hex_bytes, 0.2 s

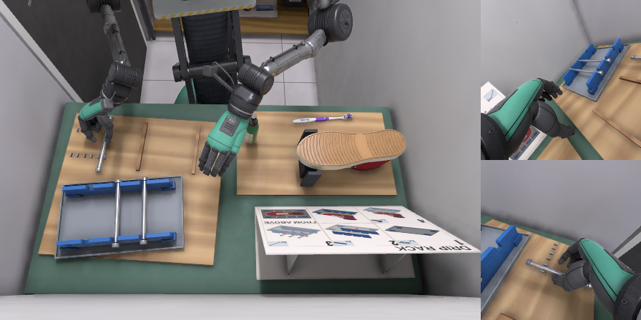R -376 859 392, -2 89 -46, -100 0 5, 13, tips 15 27 124, 15 66 125, 6 44 74, -10 40 66, -21 40 60. L -48 766 309, -20 97 -16, 43 24 87, 75, tips 15 -2 125, 21 -92 126, 4 -92 126, -12 -92 122, -27 -90 109. Base. Camera 911, 2 93 36, 100 -3 0

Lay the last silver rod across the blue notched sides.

7C47FA830800800800DE180080080080080080080080080080080080080080080080080080080080080037D800800800800800800800800800800800800800800800800800800
